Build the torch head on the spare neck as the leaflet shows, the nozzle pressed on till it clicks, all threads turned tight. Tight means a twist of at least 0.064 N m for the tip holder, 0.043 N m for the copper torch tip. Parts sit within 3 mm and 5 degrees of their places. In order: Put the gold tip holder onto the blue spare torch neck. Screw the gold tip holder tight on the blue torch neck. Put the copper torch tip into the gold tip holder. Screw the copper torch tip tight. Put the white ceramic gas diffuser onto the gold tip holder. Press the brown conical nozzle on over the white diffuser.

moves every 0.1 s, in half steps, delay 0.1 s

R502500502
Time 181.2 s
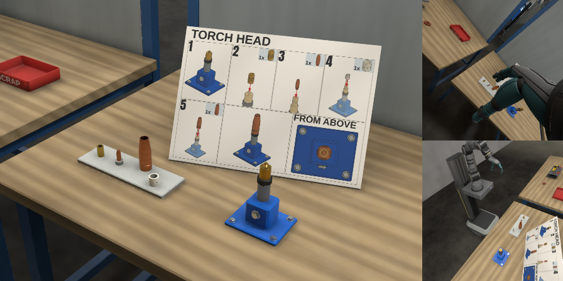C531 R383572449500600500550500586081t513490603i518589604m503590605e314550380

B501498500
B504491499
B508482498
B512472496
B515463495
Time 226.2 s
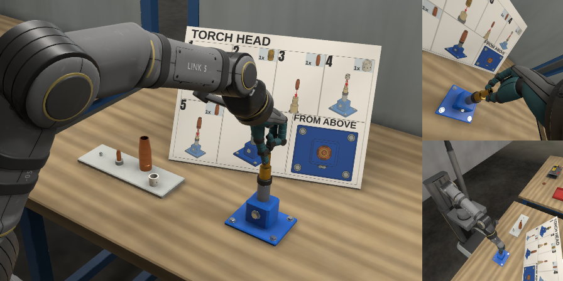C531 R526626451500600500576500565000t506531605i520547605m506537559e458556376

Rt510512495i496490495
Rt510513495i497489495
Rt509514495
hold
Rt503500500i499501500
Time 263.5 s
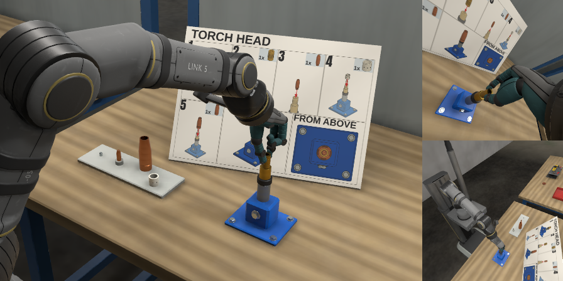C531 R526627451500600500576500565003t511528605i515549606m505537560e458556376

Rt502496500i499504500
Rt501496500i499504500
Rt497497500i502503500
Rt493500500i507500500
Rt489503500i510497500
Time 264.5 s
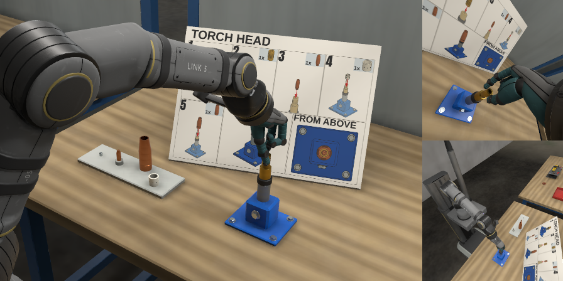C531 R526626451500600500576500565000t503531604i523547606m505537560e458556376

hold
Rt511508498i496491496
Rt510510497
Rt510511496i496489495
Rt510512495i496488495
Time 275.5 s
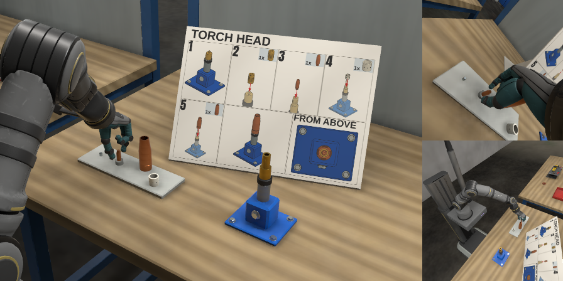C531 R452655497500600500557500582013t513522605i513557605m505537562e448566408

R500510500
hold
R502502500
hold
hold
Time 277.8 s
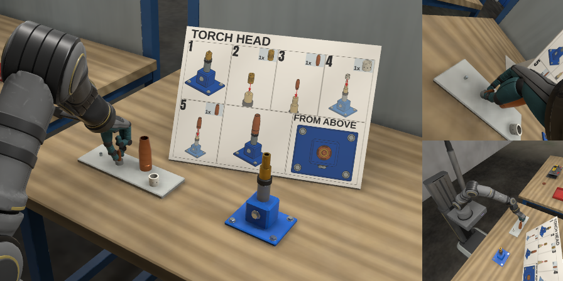C531 R452657497500600500558500582000t513531605i513549605m505537555e448567409

R502464500
R502436498
R502412498
R509390494500502500500
R520380488500504500500
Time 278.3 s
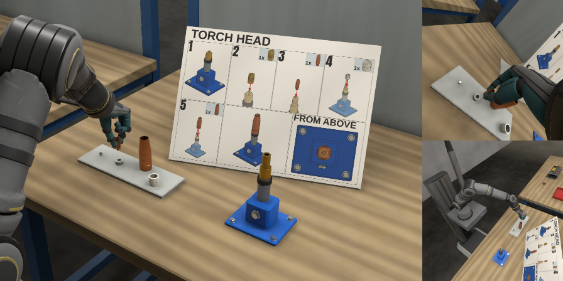C531 R452646497500600500558500582000t513531605i513549605m505537555e447564405

R546384473500508500500
R573398455500510500500
R594420441498512500500
R607436434498512500500e503472434
R613448431498512500500e503478440
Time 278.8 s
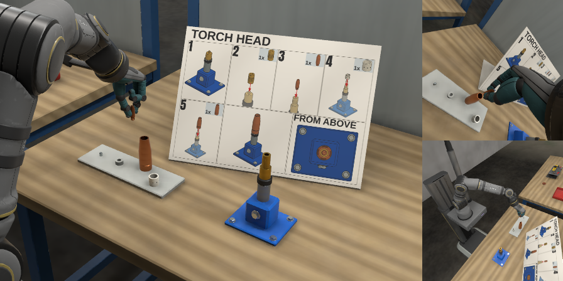C531 R464625490500600500562500578000t513531605i513549605m505537555e446557393

R618456428500512500500e501482445
R618462428500512500500
R618464428500512500500
R618468428498512500500
R620468426498512500500
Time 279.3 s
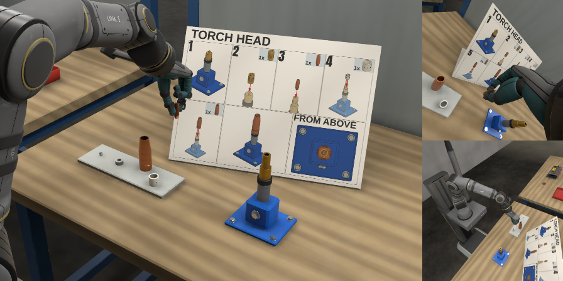C531 R487617475500600500568500573000t513531605i513549605m505537555e446553382

R620470426498512500500
R622472425500512500500
R620480426500512500500
R618490428500512498500
R605510435500510498500
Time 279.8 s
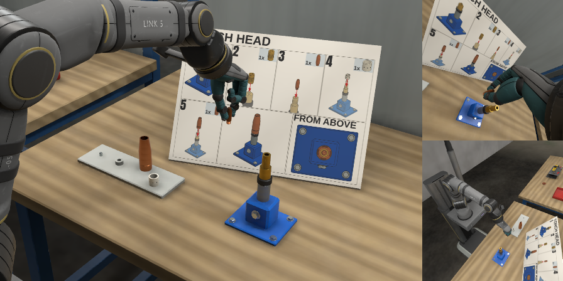C531 R511611460500600500574500567000t513531605i513549605m505537555e448553377

R587528446
R558540464
R531542482
R511532494
hold
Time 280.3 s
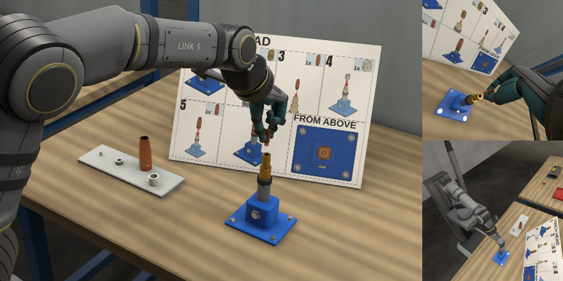C531 R525617451500600500577500564000t513531605i513549605m505537555e454555376

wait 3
R502500500
R502504500
R502508502
R502510502
R502508502
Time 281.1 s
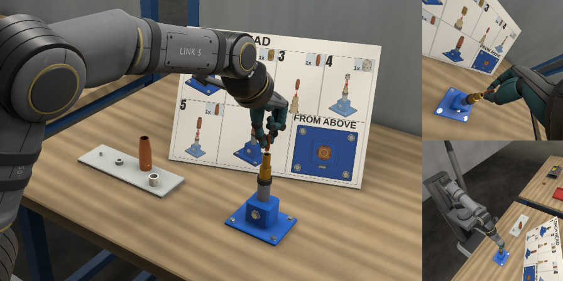C531 R526619451501600500577500564000t513531605i513549605m505537555e455555376

R500506500
R500506500t502507498
hold
R500504500
R500504500
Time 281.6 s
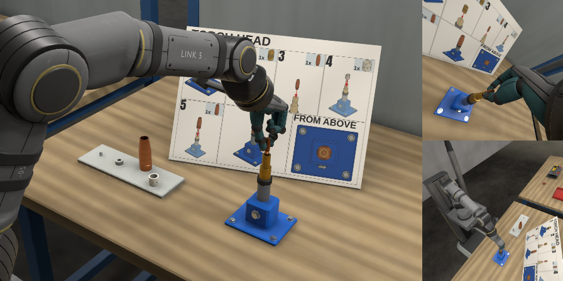C531 R526620451501600500577500564000t514531605i514549605m505537555e455555376

R500504500
R502504500
R502504500
R500504500
R500504500
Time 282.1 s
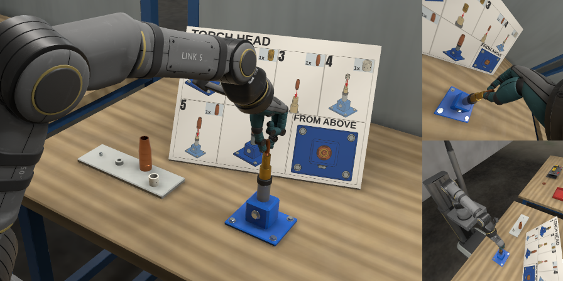C531 R526621451501600500577500564000t514531605i513549605m505537555e456555376

R500506500
R500500500
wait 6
Rt500500499i500500499m500500501
Rt500495500i500505500m500500502
Rt498496500i501504500m500500503
Rt495497500i505502500
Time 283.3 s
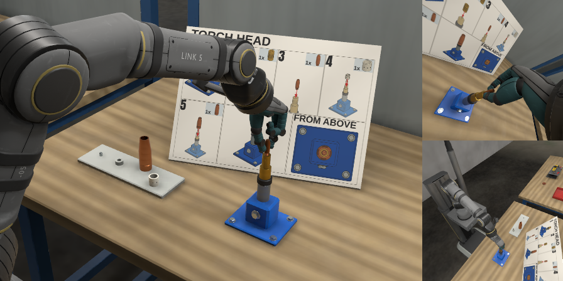C531 R526621451501600500577500564002t514530604i513551605m505537556e455555376

Rt491501500i508499500m500500502
Rt491504500i509496500m500500502
Rt495505500i505495500
Rt501507500i500494500
Rt506508499i496492498m500500501
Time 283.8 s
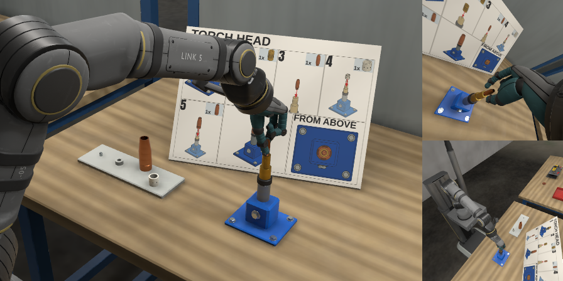C531 R526621451501600500577500564001t504530605i523550605m505537559e455555376

Rt507508499i496492498
Rt507505499i497495498
Ri497496499m500500501
Rt506505499
Rt507505498i497496498
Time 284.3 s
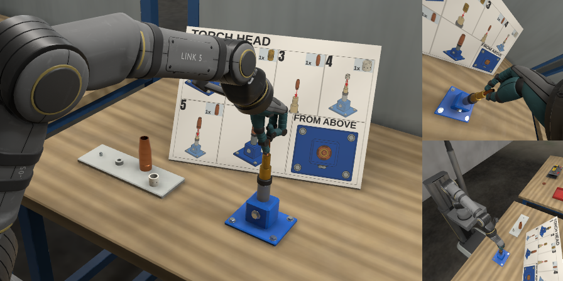C531 R526621451501600500577500564000t507533605i519546605m505537560e455555376

Rt507506498
Rt507506498i497495498
Rt507507498
Ri498494498
hold
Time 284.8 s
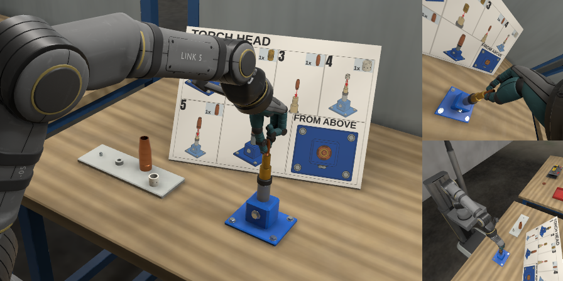C531 R525621451501600500576500564000t511531605i515548606m505537561e455555376

Rt502498500i499502500
Rt501495500i499505500
Rt500495500
Rt496497500i503503500
Rt492500500i507500500
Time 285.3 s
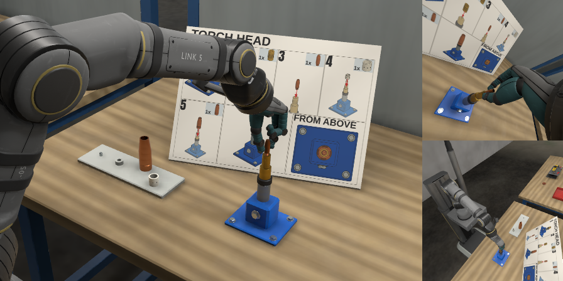C531 R526621451501600500577500564004t515528605i513552606m505537561e455555376

Rt489503500i509497500
Rt492505500i507495500
Rt498506499i502494499
Rt504508499i498493499
Rt507509499i496492498
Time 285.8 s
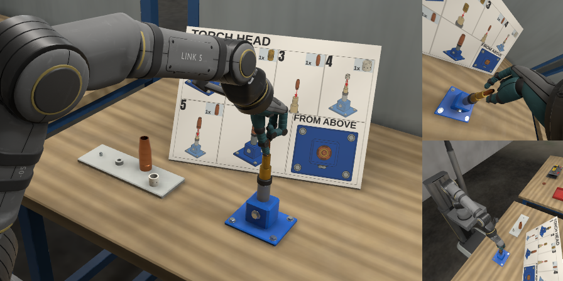C531 R526621451501600500577500564000t504531605i523549606m505537561e455555376

Rt507506499
Rt506505499i497496499
hold
Rt506505498i497496498
Rt507506498
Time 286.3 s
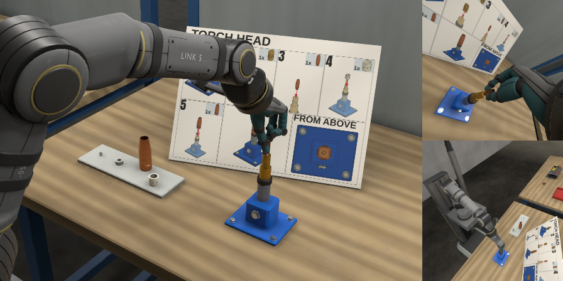C531 R526621451501600500577500564000t507533605i519546606m505537561e455555376

Rt507506498i497495498
Rt507507498i497495498
Rt507507498
hold
Rt503500500i499501500
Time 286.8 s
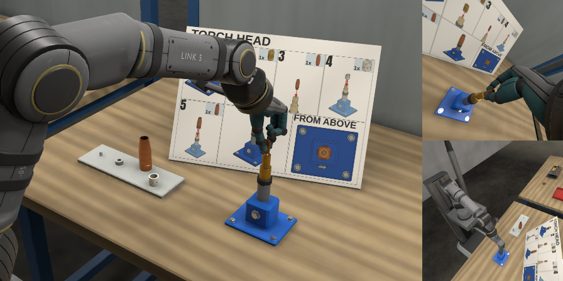C531 R526621451501600500577500564000t512531605i514549606m505537561e455555376

Rt502496500i499504500
Rt501495499i499505499
Rt498496499i501503499
Rt494499500i506501500
Rt490502500i509498500
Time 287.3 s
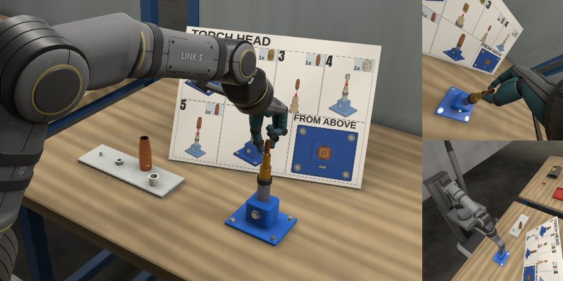C531 R526621451501600500577500564005t514527605i513553605m505537561e455555376

Rt491504500i509496500
Rt495506500i504495500
Rt502507499i499493499
Rt506509499i496491498
Rt508506499i496493498
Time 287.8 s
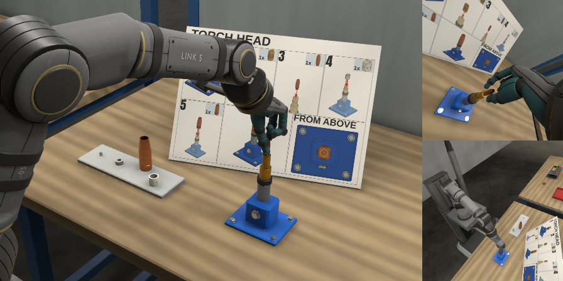C531 R526621451501600500577500564000t505532605i522548605m505537561e455555376

Ri497496499
hold
Rt506505499i497496499
Rt506506498i497496498
Rt507506498
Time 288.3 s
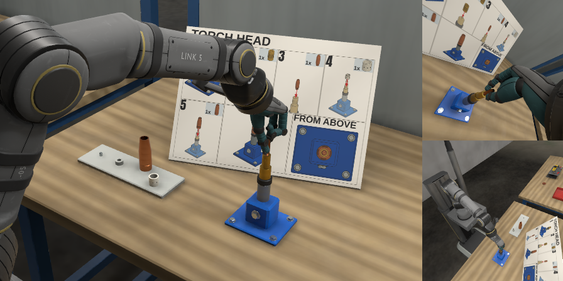C531 R526621451501600500577500564000t508533605i519546605m505537561e455555376

Ri497495498
Rt507507498
hold
Rt503500500i498500500
Rt502497500i499503500
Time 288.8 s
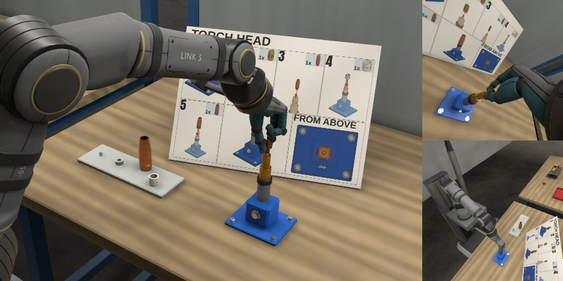C531 R525621451501600500576500564000t513531605i514548606m505537561e455555376

Rt501495500i499505500
Rt499496499i500504499
Rt495498500i504502500
Rt492501500i508499500
Rt490504500i509497500
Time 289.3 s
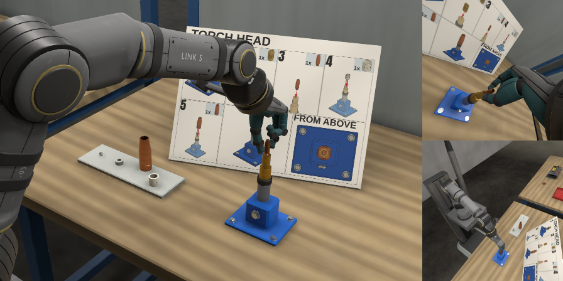C531 R526621451501600500577500564006t513527605i514553605m505537561e455555376

Rt493505500i506495500
Rt499507499i501494499
Rt505508499i497492499
Rt507509499i496491498
Rt507505499i497495499
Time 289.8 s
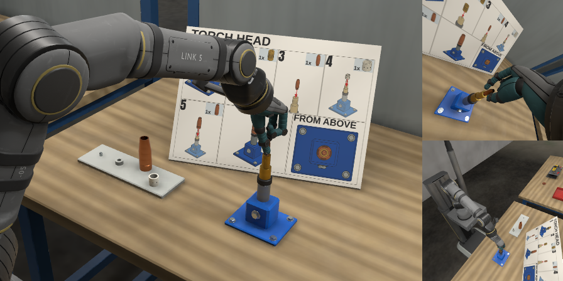C531 R526621451501600500577500564000t505533605i521546605m505537561e455555376

hold
Ri498497498
Rt507505498i497496498
Ri497496498
Rt507506498i496495498
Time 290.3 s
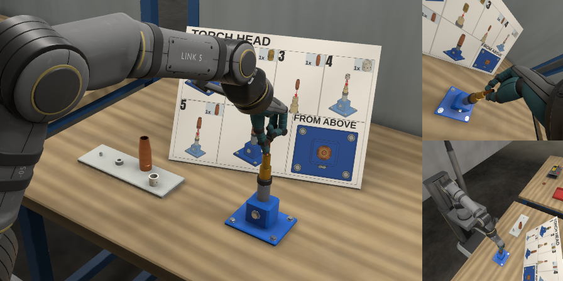C531 R526621451501600500577500564000t508533605i519546605m505537561e455555376

Rt507507498
hold
hold
Rt503499500i499502500
Rt502496500i499505500
